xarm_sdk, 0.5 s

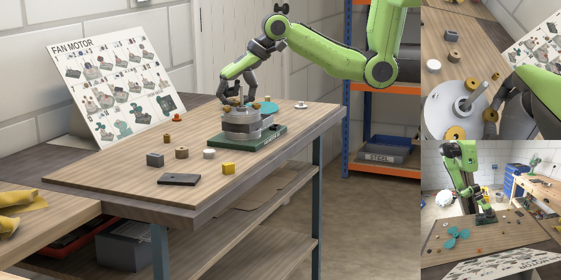R 476 -142 100, 0 0 -100, 100 5 0, 7, tips 16 31 108, 18 62 109, 6 44 70, -10 42 62. Base. Camera 606 1444 491, -4 -96 -29, -100 5 -4
arm.set_servo_cartesian([476.0, -142.0, 99.9, 179.7, -0.1, 92.7])
arm.set_gripper_position(64)
arm.move_thumb(16.0, 31.0, 108.0)
arm.move_index(18.3, 61.9, 109.0)
arm.move_middle(6.5, 44.4, 69.8)
arm.move_ring(-10.2, 41.7, 61.6)
base.move(0.0, 0.0, 0.0)

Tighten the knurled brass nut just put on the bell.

arm.set_servo_cartesian([476.3, -141.5, 99.7, 179.8, -0.1, 92.6])
arm.set_gripper_position(112)
arm.move_thumb(15.1, 27.2, 107.4)
arm.move_index(21.6, 65.7, 108.3)
arm.move_middle(6.5, 44.4, 69.0)
arm.move_ring(-10.1, 41.7, 60.9)
